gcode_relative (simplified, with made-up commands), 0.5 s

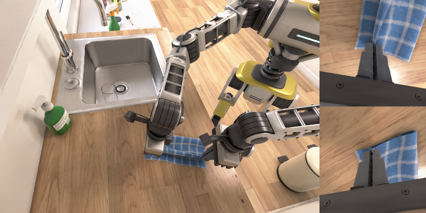R 613 -280 942, 7 -16 -99, -91 -42 0, 3. L 536 -109 943, 11 -23 -97, -91 -42 0, 3. Camera 802 -157 1471, -53 -28 -80, -53 85 5

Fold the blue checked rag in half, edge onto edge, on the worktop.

T1 G91 G1 X6.7 Y3.2 Z-1.2 A0.0 B0.0 C0.0 S5.0
T2 G91 G1 X5.0 Y1.6 Z-1.2 A0.0 B0.0 C0.0 S5.6
